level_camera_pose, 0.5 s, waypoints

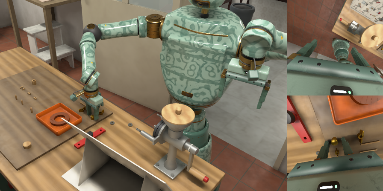R -203 846 1036, 0 100 0, -75 0 67, 40. L 325 500 718, 0 100 0, -89 0 45, 110. Base. Camera 879, 3 57 82, 100 -4 0
R449712509500600500425500567040 L581625430500600500411500545110 B500500500

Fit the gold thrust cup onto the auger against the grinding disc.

R449713509500600500425500566040
